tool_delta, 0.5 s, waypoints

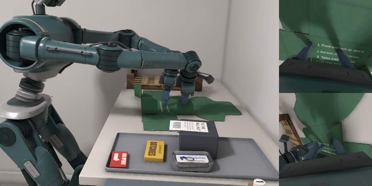R 193 335 1111, 1 82 58, 0 58 -82, 48. L 126 394 1242, -17 99 1, -7 0 -100, 85. Base. Camera 410, 0 28 96, 100 -2 0

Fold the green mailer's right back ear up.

R502496549502500500498 L501500513500499501501 B500500500
